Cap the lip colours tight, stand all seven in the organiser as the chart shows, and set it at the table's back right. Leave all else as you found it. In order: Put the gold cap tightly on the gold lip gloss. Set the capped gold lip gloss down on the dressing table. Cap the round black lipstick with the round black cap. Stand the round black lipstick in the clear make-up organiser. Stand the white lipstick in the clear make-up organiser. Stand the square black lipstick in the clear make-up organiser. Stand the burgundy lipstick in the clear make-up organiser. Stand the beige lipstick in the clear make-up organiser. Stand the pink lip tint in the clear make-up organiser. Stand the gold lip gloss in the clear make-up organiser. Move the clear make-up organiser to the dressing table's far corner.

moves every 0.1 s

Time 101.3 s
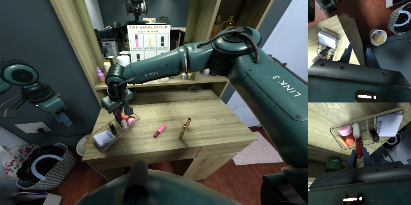C542 R457590334473594521437500422018e544519315 L408586316500600500409500541042e369542253 E493541

hold
hold
hold
R500501499499500499500 L500500500
R500502498496501496500
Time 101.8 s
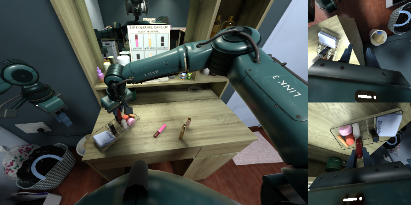C542 R457590334474594521437500422018e543519315 L408586316500600500409500541042e369542253 E493541

R499503498496501495500
R499505498
R500506499499500499500
R500506500
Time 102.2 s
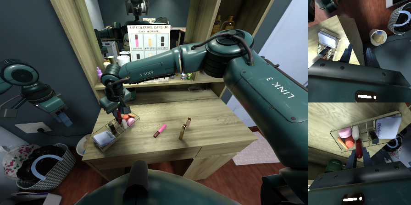C542 R457591334479596517436500423018e541520315 L408586316500600500409500541042e369542253 E493541

R500506500
R500506500
R500506500
R500506500
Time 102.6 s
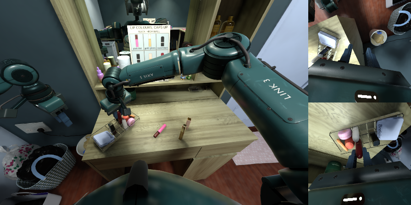C542 R457594334479596517436499423018e540521315 L408586316500600500409500541042e369542253 E493541

R500506500
R500506500
R500506500
R500506500
